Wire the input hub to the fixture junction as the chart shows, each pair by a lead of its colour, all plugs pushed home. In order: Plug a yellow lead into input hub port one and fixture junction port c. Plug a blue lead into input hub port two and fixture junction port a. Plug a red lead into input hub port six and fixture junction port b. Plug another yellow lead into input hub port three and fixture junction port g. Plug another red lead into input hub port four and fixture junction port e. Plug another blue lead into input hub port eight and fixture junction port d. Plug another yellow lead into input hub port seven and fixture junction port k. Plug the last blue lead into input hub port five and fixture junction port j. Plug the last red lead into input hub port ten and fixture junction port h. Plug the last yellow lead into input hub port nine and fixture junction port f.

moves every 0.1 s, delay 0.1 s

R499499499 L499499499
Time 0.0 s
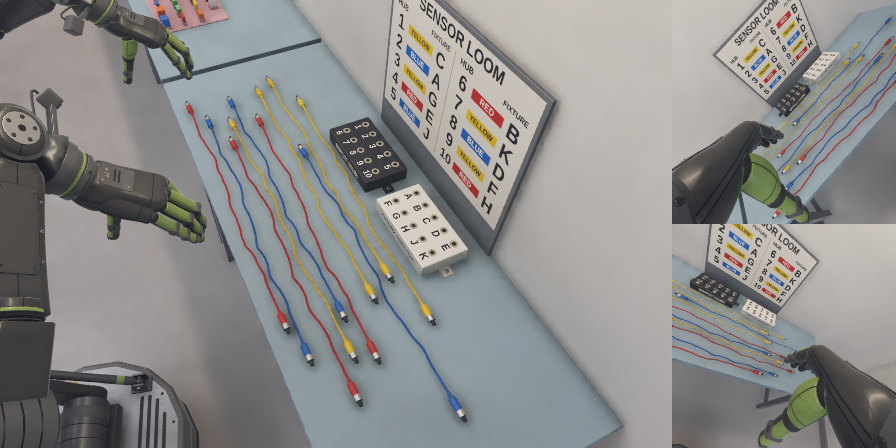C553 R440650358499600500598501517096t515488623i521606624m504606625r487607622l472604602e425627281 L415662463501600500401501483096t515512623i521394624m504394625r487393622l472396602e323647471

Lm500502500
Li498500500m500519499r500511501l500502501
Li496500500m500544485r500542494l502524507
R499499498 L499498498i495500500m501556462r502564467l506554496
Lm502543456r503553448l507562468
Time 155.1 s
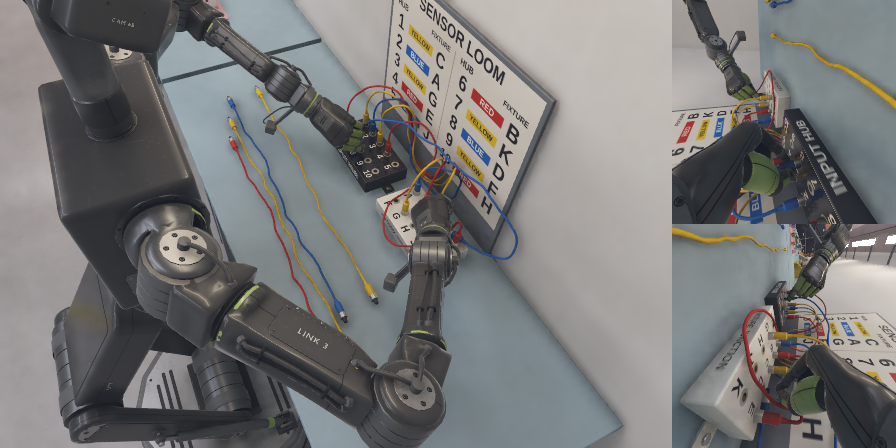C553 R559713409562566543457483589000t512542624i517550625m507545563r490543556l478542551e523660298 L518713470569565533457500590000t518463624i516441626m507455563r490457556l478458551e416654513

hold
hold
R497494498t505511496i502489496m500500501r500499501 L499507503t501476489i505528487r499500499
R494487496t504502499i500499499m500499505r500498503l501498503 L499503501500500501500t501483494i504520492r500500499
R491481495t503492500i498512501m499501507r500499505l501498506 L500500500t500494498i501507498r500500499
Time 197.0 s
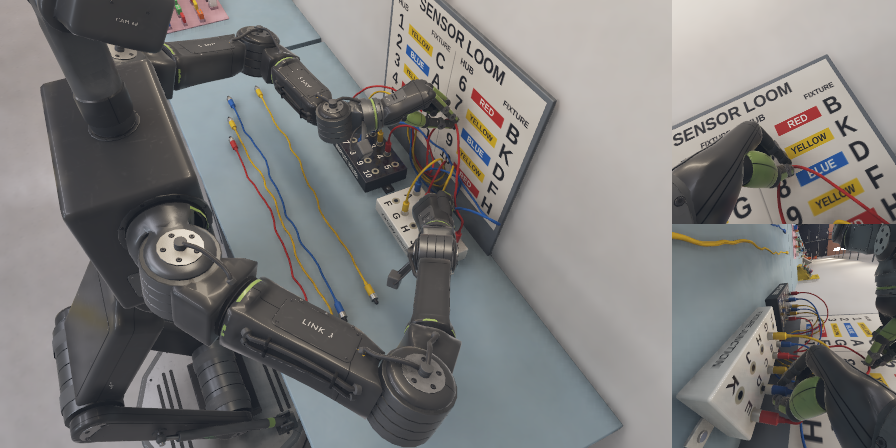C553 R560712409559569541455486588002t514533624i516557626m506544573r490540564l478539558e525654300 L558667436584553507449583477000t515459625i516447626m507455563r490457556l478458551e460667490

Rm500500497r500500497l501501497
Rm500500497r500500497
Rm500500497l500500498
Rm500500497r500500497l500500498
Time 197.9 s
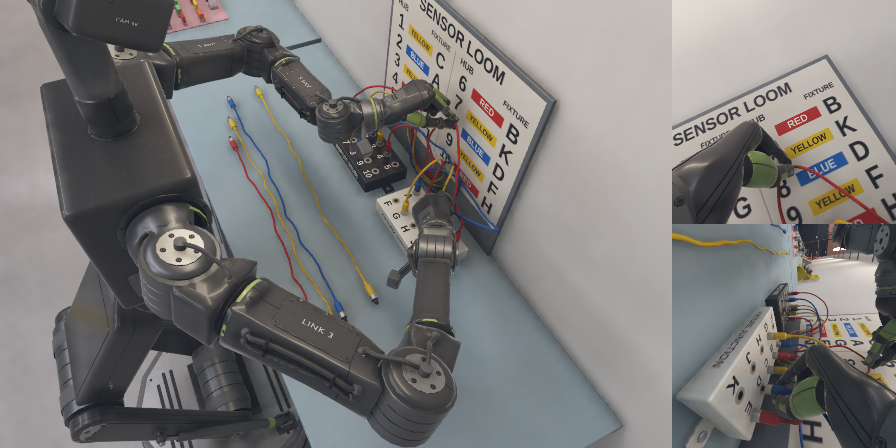C553 R559712409559569541455486588001t514534625i518556626m506544565r490541558l479541553e525654300 L558667436584553507449583477000t515459625i516447626m507455563r490457556l478458551e460667490

R499500500
R500503501498500501500
R501505501497500501500m500501499r500501499
R501506500
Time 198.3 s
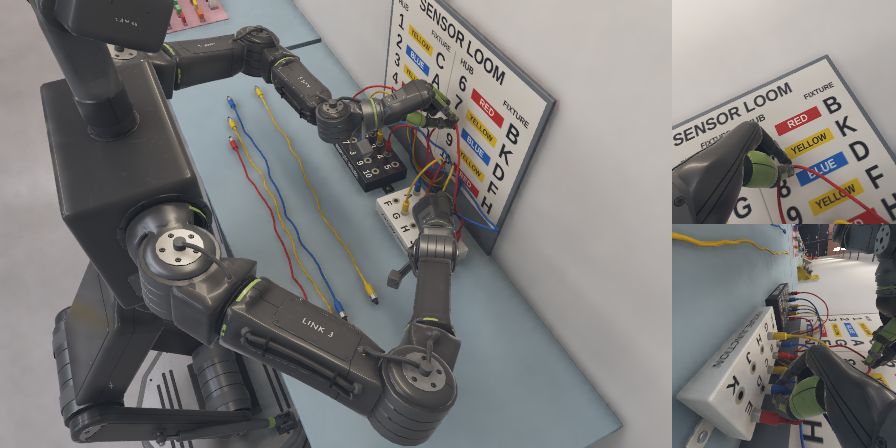C553 R560713410559570541455486588001t514534625i518556626m506544564r490542557l478542551e526653301 L558667436584553507449583477000t515459625i516447626m507455563r490457556l478458551e460667490

R500507498
hold
hold
hold
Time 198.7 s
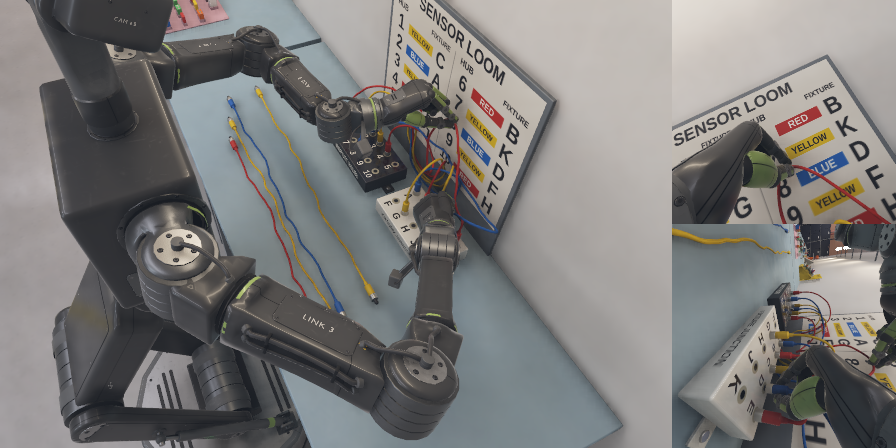C553 R560713410559570540455487588001t513535624i518557626m506545563r490543556l478542551e526653302 L558667436584553507449583477000t515459625i516447626m507455563r490457556l478458551e460667490

R499505499
R499506498t505524491i503475489m500500501
R500509497t506531486i504468483
R500512496t506531486i505467483
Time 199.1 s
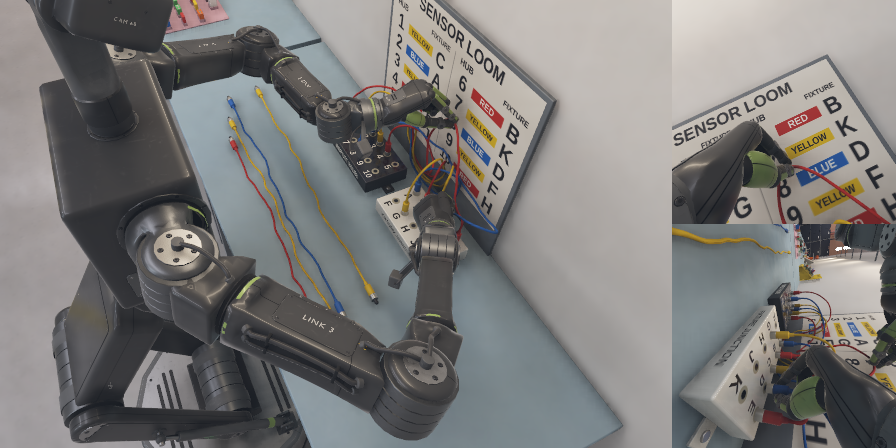C553 R560714409559570541455487588000t511536624i516557626m506545563r490543556l478542551e526653302 L558667436584553507449583477000t515459625i516447626m507455563r490457556l478458551e460667490

R500514496t507531486m500500499
R501516495
R501514495
hold
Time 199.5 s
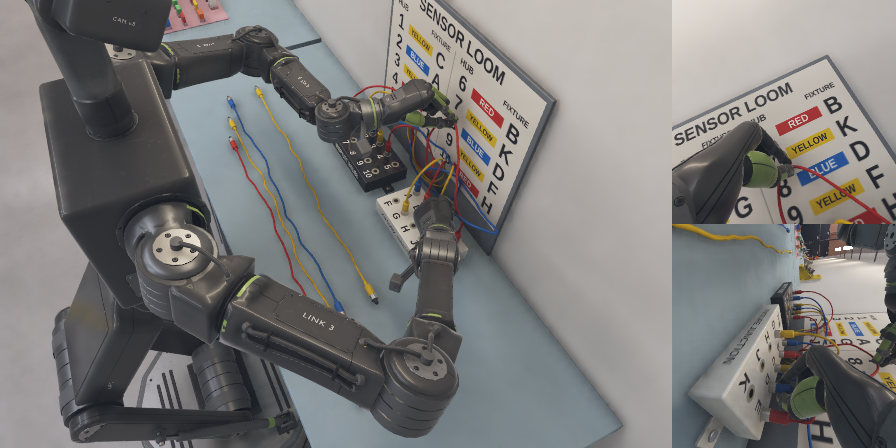C553 R561716409559569541455486588000t509540623i516558627m506545563r490543556l478542551e526653302 L558667436584553507449583477000t515459625i517447626m507455563r490457556l478458551e460667490

hold
hold
R499507496499501500500t508525489i506467484 L497510507e494503504
R499504498t508523491i506469486 L495522514e487508508
R499502499499500500500t507515494i504477490m500500502r500500502l500499501 L494528516e485512507
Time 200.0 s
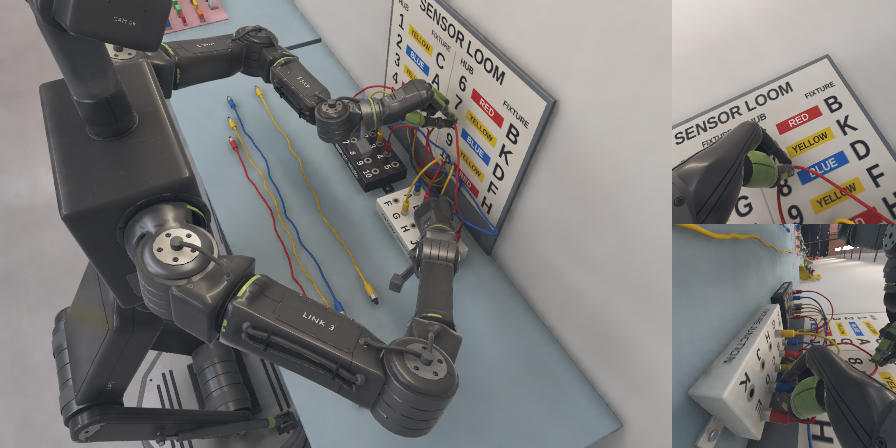C553 R561716409560569541455486588000t509540623i516558627m506545563r490543556l478542551e525656302 L557670439584553508449583477000t515459625i516447626m507455563r490457556l478458551e457669492

R499501500t506500499i501494496m500498506r500499504l500499503 L493528514e485512506
R499501499t505490501i499506499m500497508r500499506l501497506 L494522509e489510504
R498501498t504489501i498508499m500499508r500499505l501498507 L496515505e494507501
R497499498500500500500t504489501i499508499m500500505r500499504l501499506 L498507502t501490496i502511496m500501503r500501502l500501501
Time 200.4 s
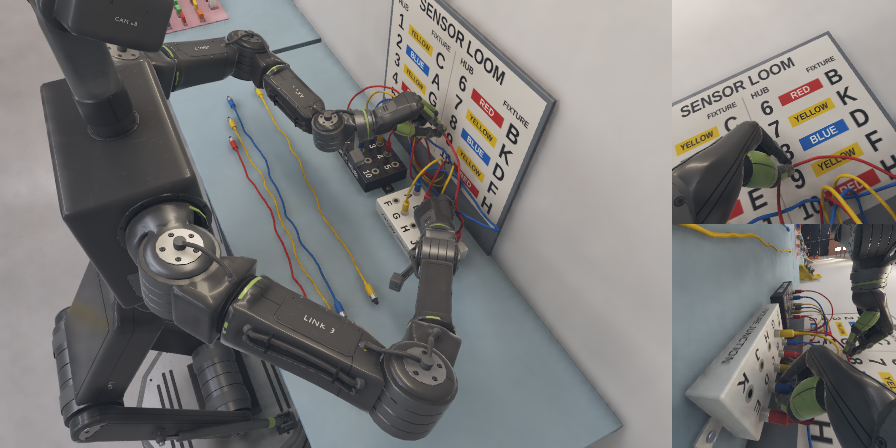C553 R561716410559569541455487588003t514534623i516561625m506543569r490541561l478539555e525655301 L556681444584553507450583477000t515459625i516447626m507455563r490457556l478458551e452673494

R498496499t501491501i499505500m500501503r500500503l500500505 Lt500501498i500499499m500501506r500502506l501502505
Rt501493501i500501500m500500502l500500504 Lt500509499i499490500m500502508r500501506l501502508e496514495
Rr500500502 Lt500510499i499489499m500501508r500502508e490528491
Rt499494501 Lt500510500i499490499m500500503e488533487
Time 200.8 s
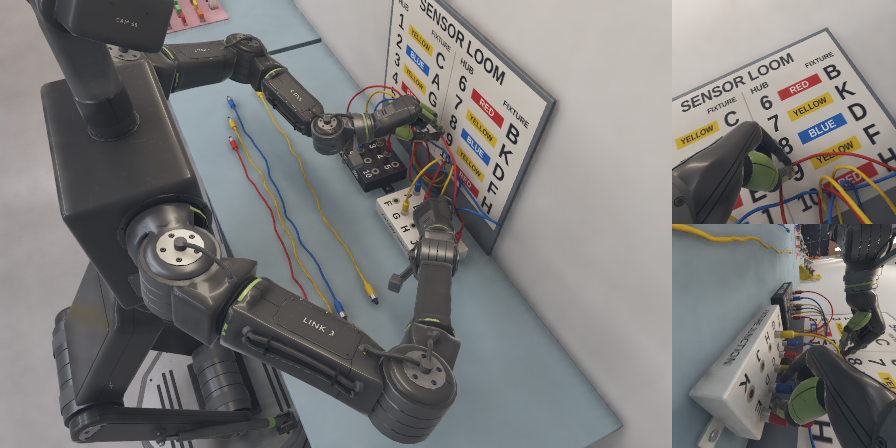C553 R560716409559569541455486588012t517528624i515567625m506543574r490541565l479539561e525655301 L555682444584553507449583477000t515463624i516443626m507457569r490458561l479461557e450680492

Rt498495501r500499501 Lt500505500i499496500m500500502l500500502e489532485
Rl501500500e502496502 Lt500501500m500500502e489531482
Lr500500501e489531480
Rt498496500l501500499 Li500501500e490530477
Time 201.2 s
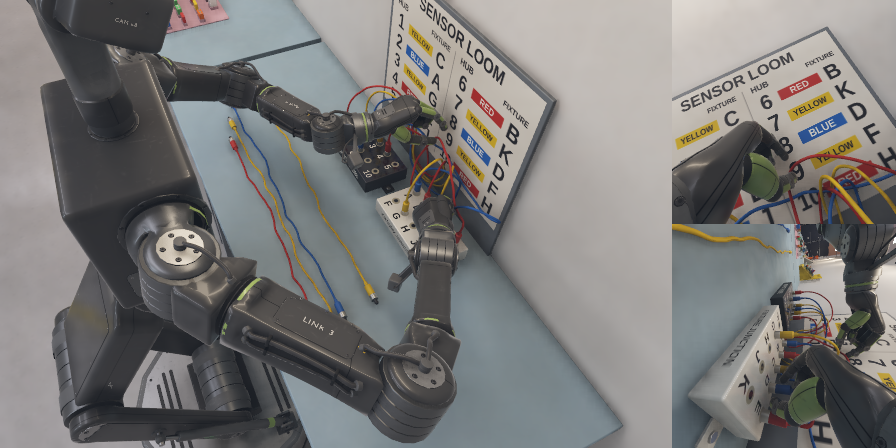C553 R560716409559569541455486588012t517527624i515566625m506543574r490540566l479539562e525655301 L555682444584554507449583477009t515470624i515436625m507457573r490460566l479461559e445693484

Rt497496500 Le491528475
Le491527472
Rl500501499 Le492525470
Rt497495501 Le493523469
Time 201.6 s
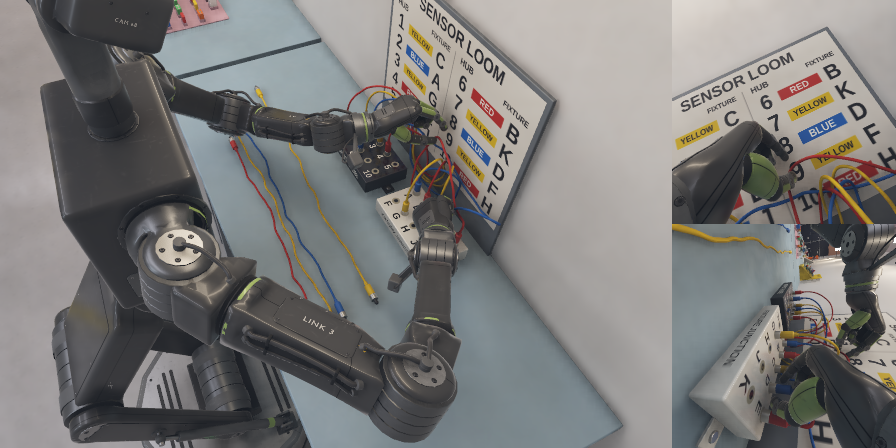C553 R560716409559569541455486588012t516528624i515566625m506543574r490540566l479539561e525655301 L555682444584554507449583477008t515470624i515437625m507457574r490460566l479461560e441705473

Rl500501498 Le493520467
R498496499t497496501l500500499 L497498500t500502500i500498500e495514474
R496493497t497496501 L494496500
R492487495 L489491499
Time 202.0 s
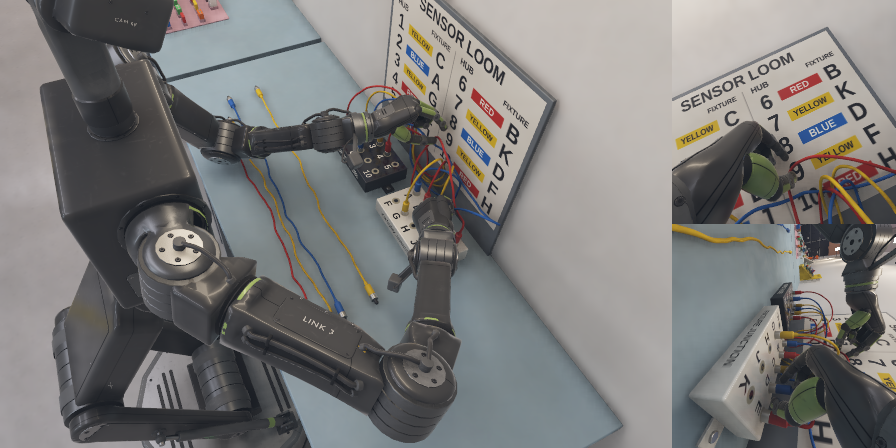C553 R560715409559569541455486588013t515527625i515566625m506543574r490540566l479540559e525655300 L555682444584554507449583477009t515471624i515436625m507457574r490460566l479461560e438711463

R488481492 L482486499
R485479492499499500500 L478483500501500500500
R486480493496497501500t501502499e500478495 L479481503503502502500
R489483495494495502500t502503499e503473500 L483483505506506504500
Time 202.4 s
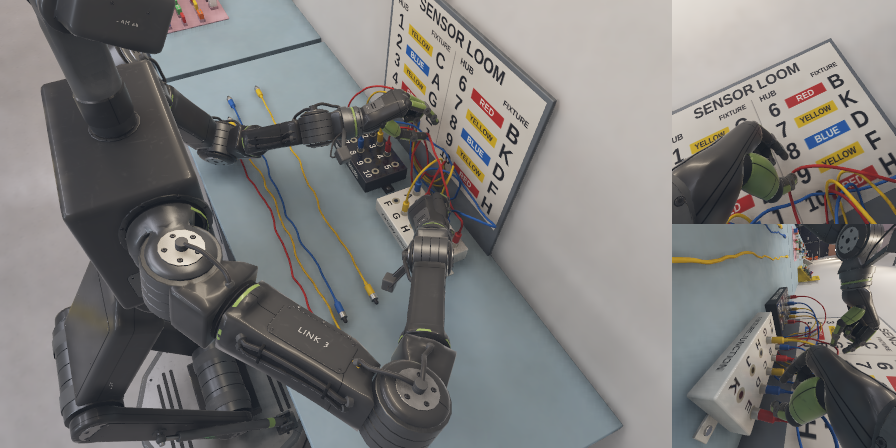C553 R555708405559570541454487588016t513524625i515566625m506543574r490540566l479539559e523651295 L548676444584554508449583478011t515472624i515435625m507457574r490460566l479461560e436710468

R491486496493494502500t502503499e502477500 L487488506510510506500
R492488496492494503500t501502500 L491491504512511507500
R493489496491493503500 L492492503512512507500
R493491496491492503500 L492493502512512508500
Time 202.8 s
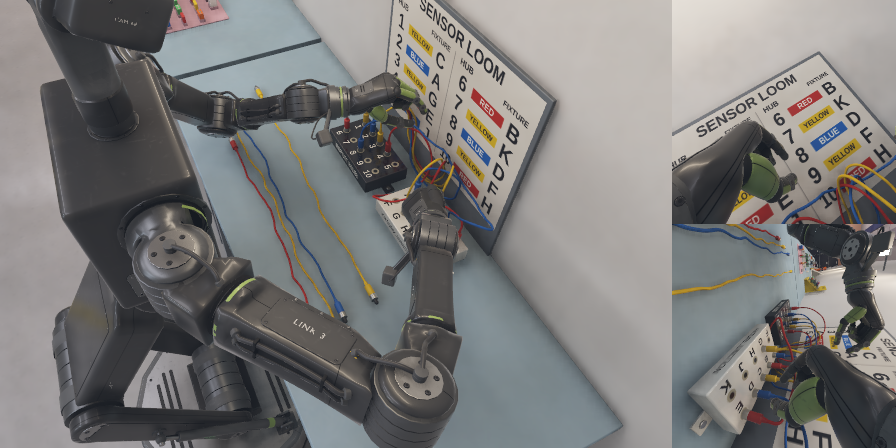C553 R552702403553576537447495585012t515527624i515566625m506543574r490540566l479539559e523644295 L543672446580560505440580499011t515472624i515435625m507457574r490460566l479461560e435698485

R493492496491492503500 L492493502512512508500
R493491495491493503500 L492493503512512507500
R492492495491493503500 L492494504512511507500
R492492495491493502500 L492495503512511507500
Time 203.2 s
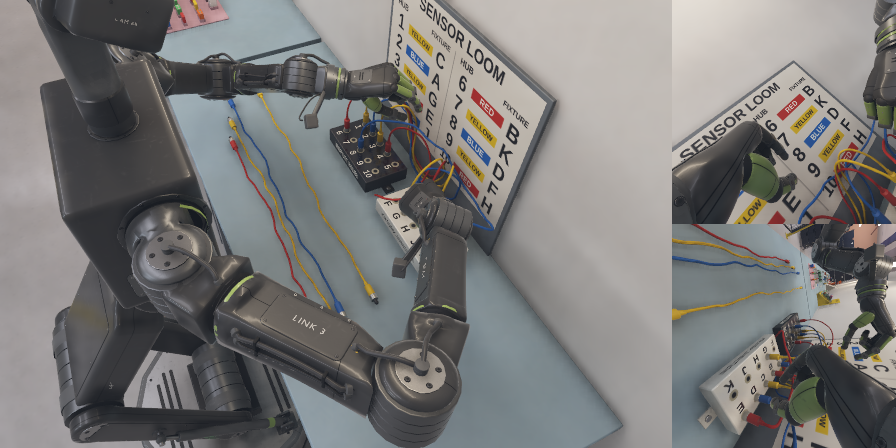C553 R549699400545583532437504578012t515528625i515566625m506543574r490540566l479539559e524641297 L539670447573568504433570525011t515472624i515435625m507457574r490460566l479461560e434683498

R492493494491493502500 L492496503512512508500
R491494492491492503500 L492496503512512508500
R491494491491492503500 L492496503512512507500
R490494491491493503500 L491497503512512508500
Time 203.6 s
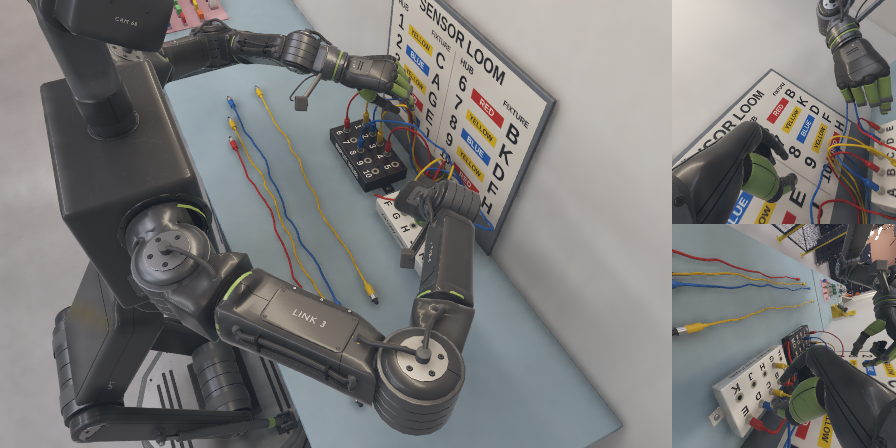C553 R545697397538589526428511568012t515528625i515566625m506543574r490540566l479539559e525638299 L536669448566575506432555548011t515472624i515435625m507457574r490460566l479461560e433668506

R489494490491493503500 L491497503512512508500
R488495489491493503500 L490497503512512507500
R487496488491493502500 L488498505513511507500
R486496488491493503500 L486499505513511508500
